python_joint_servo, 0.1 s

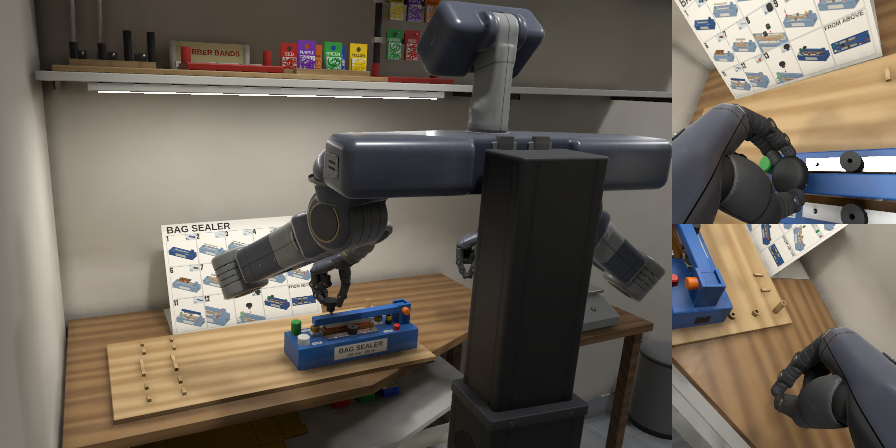R joints 73 58 -74 99 76 -75 -28, 473 -266 180, 0 0 -100, 70 71 0, 0, tips 11 46 124, 19 54 124, 6 44 68, -10 41 60, -22 40 54. L joints 29 59 -88 112 24 -115 103, 438 120 158, 0 0 -100, -80 -60 0, 29, tips 14 -24 124, 23 -68 125, 5 -69 125, -10 -43 56, -22 -42 51. Torso joints 648. Base. Camera -737 489 657, 92 -29 -25, -30 -95 3
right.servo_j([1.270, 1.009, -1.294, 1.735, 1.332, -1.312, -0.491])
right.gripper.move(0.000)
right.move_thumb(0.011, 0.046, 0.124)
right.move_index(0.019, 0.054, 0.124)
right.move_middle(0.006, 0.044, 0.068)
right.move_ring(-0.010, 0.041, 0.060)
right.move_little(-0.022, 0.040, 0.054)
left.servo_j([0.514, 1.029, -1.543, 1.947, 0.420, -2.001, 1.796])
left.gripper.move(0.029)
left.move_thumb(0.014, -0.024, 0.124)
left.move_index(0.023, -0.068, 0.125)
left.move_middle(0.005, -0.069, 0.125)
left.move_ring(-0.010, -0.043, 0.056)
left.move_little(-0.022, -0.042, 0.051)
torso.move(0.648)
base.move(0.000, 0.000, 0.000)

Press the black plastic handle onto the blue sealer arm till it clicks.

right.move_thumb(0.013, 0.048, 0.123)
right.move_index(0.019, 0.053, 0.124)
right.move_middle(0.006, 0.044, 0.067)
right.move_little(-0.021, 0.040, 0.055)
left.servo_j([0.517, 1.027, -1.547, 1.945, 0.416, -1.997, 1.795])
left.gripper.move(0.014)
left.move_thumb(0.018, -0.064, 0.107)
left.move_index(0.021, -0.046, 0.118)
left.move_middle(0.005, -0.048, 0.116)
left.move_little(-0.021, -0.041, 0.052)
base.move(0.000, 0.000, -0.001)
